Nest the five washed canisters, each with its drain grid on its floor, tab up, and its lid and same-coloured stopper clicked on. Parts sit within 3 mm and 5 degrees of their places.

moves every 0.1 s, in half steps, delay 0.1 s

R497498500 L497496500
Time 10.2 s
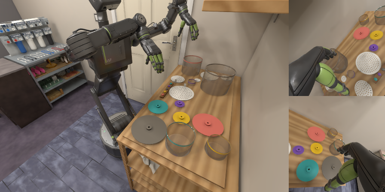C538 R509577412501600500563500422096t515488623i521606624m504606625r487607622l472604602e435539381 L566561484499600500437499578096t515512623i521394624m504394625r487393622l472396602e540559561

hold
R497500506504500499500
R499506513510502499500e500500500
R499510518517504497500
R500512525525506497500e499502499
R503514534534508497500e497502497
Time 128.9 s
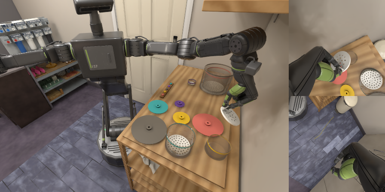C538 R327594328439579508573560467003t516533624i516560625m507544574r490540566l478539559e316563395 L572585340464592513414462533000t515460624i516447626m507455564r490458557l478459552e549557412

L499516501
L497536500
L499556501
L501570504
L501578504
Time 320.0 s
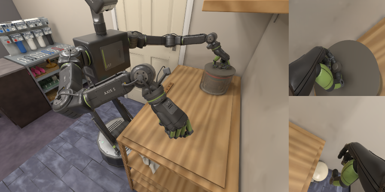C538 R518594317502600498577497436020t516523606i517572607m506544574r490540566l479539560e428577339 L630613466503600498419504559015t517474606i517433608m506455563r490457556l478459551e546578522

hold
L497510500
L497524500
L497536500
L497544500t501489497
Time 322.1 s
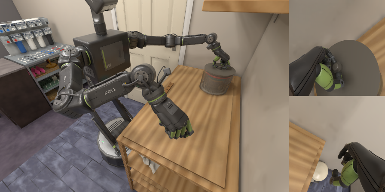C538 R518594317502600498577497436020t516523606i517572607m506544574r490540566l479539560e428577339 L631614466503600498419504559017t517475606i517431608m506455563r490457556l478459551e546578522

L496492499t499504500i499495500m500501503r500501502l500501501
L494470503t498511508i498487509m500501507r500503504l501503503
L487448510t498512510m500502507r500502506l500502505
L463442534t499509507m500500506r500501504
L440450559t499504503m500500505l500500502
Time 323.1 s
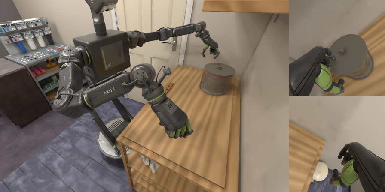C538 R518594317502600498577497436020t516523606i517572607m506544574r490540566l479539560e428577339 L613598486504600497419505558040t515491615i515416617m506457574r490460564l479461558e534570547

L425480575
L435482565
L449486551
L470492527
L489496508
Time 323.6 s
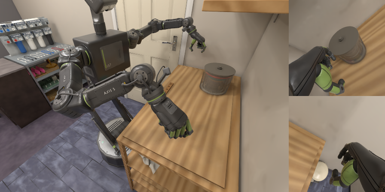C538 R518594317502600498577497436020t516523606i517572607m506544574r490540566l479539560e428577339 L596594504504600497419505558040t515491615i515416617m506457574r490460566l478461559e515558564

Lt500499500
hold
hold
hold
hold
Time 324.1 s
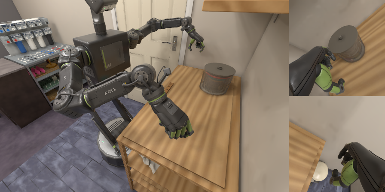C538 R518594317502600498577497436020t516523606i517572607m506544574r490540566l479539560e429577339 L595594505503600497419504558039t515490615i515416617m506457574r490460566l478461559e513557565

hold
hold
hold
hold
hold
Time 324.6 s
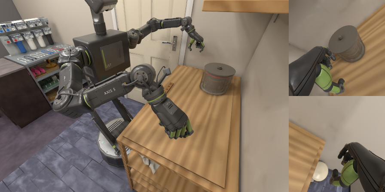C538 R518594317502600498577497436020t516523606i517572607m506544574r490540566l479539560e428577339 L595594505503600497419504558039t515490615i515416617m506457574r490460566l478461559e513557565

hold
hold
hold
hold
hold
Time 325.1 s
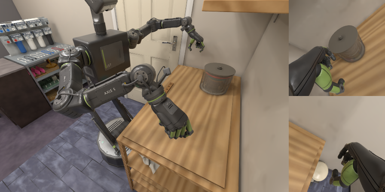C538 R518594317502600498577497436020t516523606i517572607m506544574r490540566l479539560e428577339 L595594505503600497419504558039t515490615i515416617m506457574r490460566l478461559e513557565

done
